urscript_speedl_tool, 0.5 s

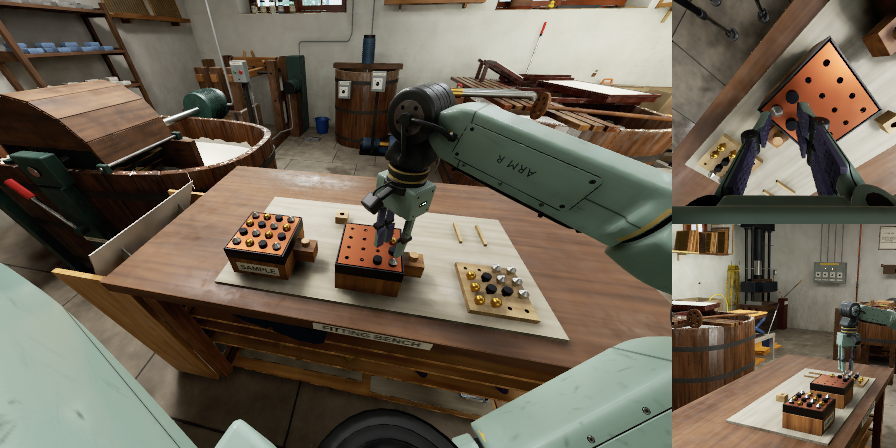R 115 324 330, 0 100 0, -56 0 83, 32. Base. Camera 486, 0 64 77, 100 0 0

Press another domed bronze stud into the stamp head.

speedl(in_tool([-0.190, -0.116, 0.022, 0.00, 0.00, 0.00]), a=5)
rq_move(187)
set_base([0.000, 0.000, 0.000])
